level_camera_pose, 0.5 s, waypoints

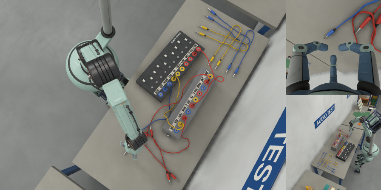R -60 1188 -48, -13 97 -19, 95 7 -30, 30, tips 0 -23 133, 20 12 133, -20 12 133. Base. Camera 2143, 0 98 21, 100 0 0
R485797238487597481595507470030t500500500i500500500m500500500 B500500500

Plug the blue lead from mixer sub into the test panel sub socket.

R477808233488598482583500444030i500500499
